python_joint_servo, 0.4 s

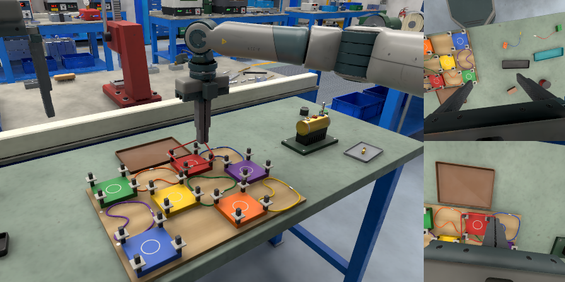R joints 85 30 -83 71 -96 92 42, 738 -235 57, 0 0 -100, -2 -100 0, 2. L joints 89 27 -64 83 86 -115 55, 671 179 231, 0 0 -100, 0 100 0, 128. Torso joints 635. Camera 137 150 415, 73 -51 -46, -56 -83 2
right.servo_j([1.475, 0.530, -1.449, 1.243, -1.676, 1.609, 0.730])
right.gripper.move(0.002)
left.servo_j([1.561, 0.479, -1.121, 1.457, 1.505, -2.011, 0.962])
left.gripper.move(0.128)
torso.move(0.635)

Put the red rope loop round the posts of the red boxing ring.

right.servo_j([1.451, 0.557, -1.438, 1.335, -1.688, 1.611, 1.182])
right.gripper.move(0.000)
